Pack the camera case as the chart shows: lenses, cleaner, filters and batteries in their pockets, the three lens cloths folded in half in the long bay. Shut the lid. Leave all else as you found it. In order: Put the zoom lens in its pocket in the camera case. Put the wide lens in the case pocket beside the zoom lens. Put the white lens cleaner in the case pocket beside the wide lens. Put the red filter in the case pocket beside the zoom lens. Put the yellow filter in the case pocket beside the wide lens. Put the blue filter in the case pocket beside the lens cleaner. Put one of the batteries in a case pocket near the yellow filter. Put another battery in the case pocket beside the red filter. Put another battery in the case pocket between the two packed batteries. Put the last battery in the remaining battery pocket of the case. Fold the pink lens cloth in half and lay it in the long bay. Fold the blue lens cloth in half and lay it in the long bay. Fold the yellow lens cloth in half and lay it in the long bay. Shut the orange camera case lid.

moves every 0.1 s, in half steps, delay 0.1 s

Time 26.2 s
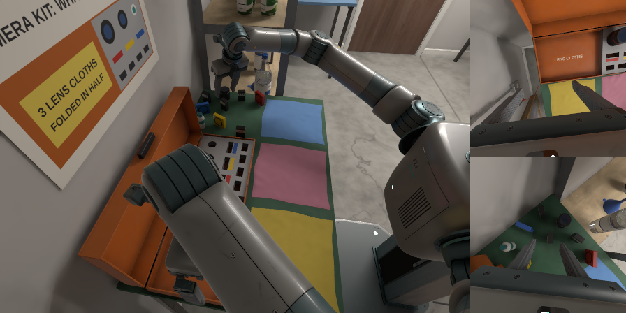C550 R489648471482594529586501551063e577608481 L489622293500600500515500599128e548573235

R501520597502524499500
R500526577501518502500
R499532560501514502500
R500538541
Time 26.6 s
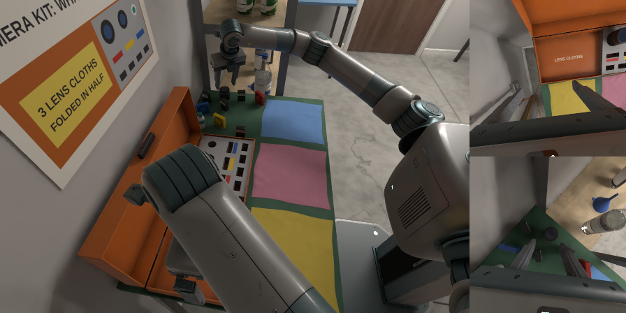C550 R489651487487594531592500539063e579609483 L489622293500600500515500599128e548573235

R497544528
R495548519
R495548517
R496542514
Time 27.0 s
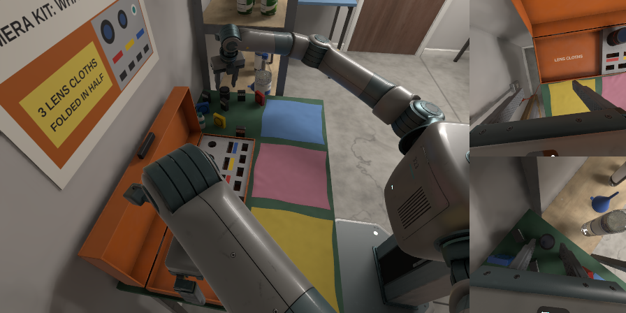C550 R488658493488594532594500535063e579613484 L489622293500600500515500599128e548573235

R497538512
R498528510
R499518506
R500510503
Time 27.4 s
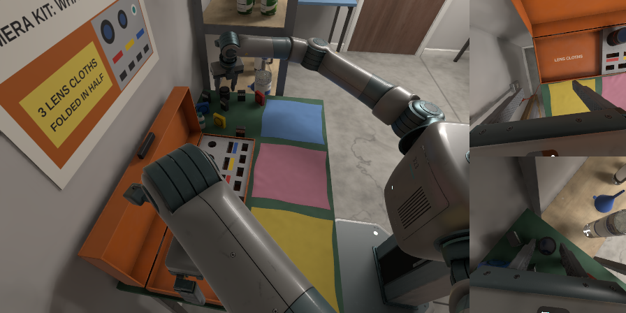C550 R487665495488594532594500535063e579616484 L489622293500600500515500599128e548573235

hold
hold
hold
hold
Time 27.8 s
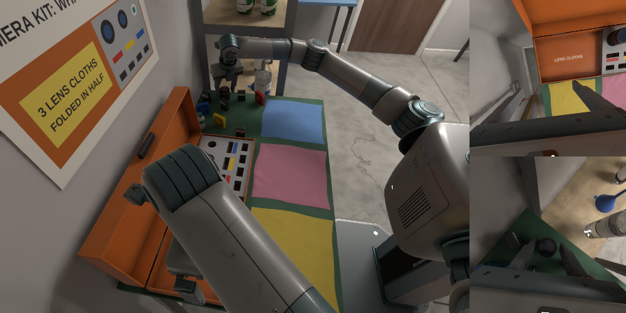C550 R487667496488594532593500535063e579617485 L489622293500600500515500599128e548573235

hold
hold
R502496496
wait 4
R497498497500500500497
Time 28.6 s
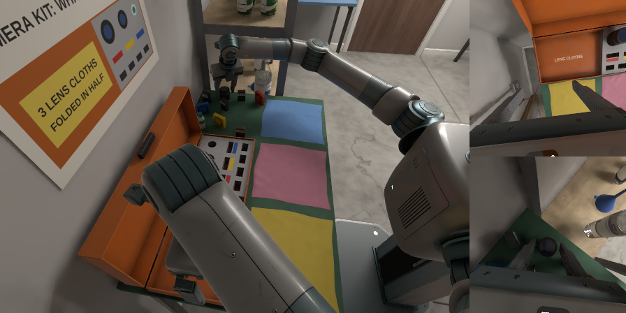C550 R487666495488594532593500535063e579617484 L489622293500600500515500599128e548573235

hold
R497498497500500500497
hold
R502498499500500500497
